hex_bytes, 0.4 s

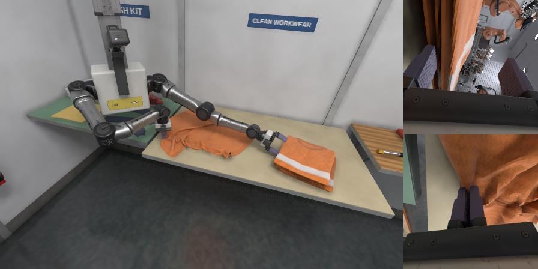R -205 723 1021, 0 100 0, 98 0 20, 4. L 489 670 894, 85 21 -48, 18 -98 -10, 94. Base. Camera 1555, 3 57 82, 100 -5 0

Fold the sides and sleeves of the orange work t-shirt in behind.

8087F180A800800800FFF80080080080080080000B800800800
